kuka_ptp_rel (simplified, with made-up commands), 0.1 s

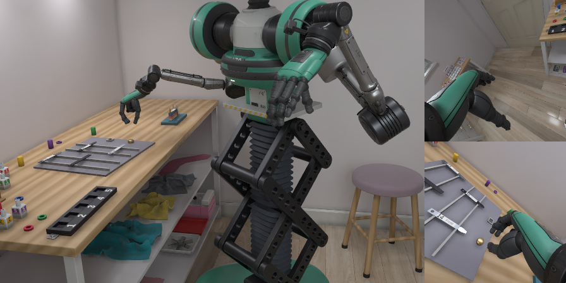R joints -38 12 54 128 23 -68 26, 200 -569 104, 1 -4 -100, 57 -82 4, 20, tips 15 30 124, 24 65 125, 7 65 126, -10 40 66, -21 39 60. L joints -4 44 50 138 65 -109 9, 322 404 333, 0 0 -100, -100 0 0, 96, tips 15 12 123, 21 -106 124, 4 -106 125, -13 -107 122, -28 -104 102. Torso joints 299. Base. Camera 1012 1027 576, -58 -75 -31, -79 62 -4

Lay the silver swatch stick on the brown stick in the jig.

R: PTP_REL {A1 2.90, A2 0.78, A3 -4.02, A4 -0.50, A5 -4.19, A6 -1.63, A7 2.86}
R: GRIP(19.8)
